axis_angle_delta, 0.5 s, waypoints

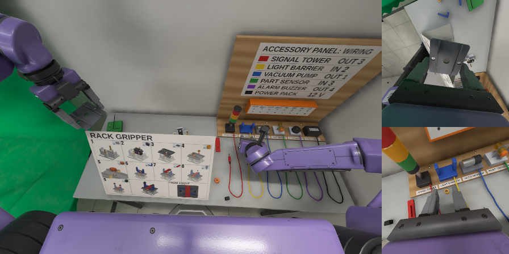R 454 -245 916, 72 -12 -68, -16 -99 0, 34. L 386 315 1178, -11 -17 -98, 88 -48 -1, 75. Base. Head 1 58. Camera 120 2 1538, 54 1 -84, 3 -100 0

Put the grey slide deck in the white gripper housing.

right position: 0.0 0.0 0.0; rotation: 0.82 0.22 0.53 0.1
left position: 5.4 -17.3 -4.1; rotation: -0.02 -0.02 -1.00 32.5; gripper: 6.5
base: 0.0 0.0 0.0
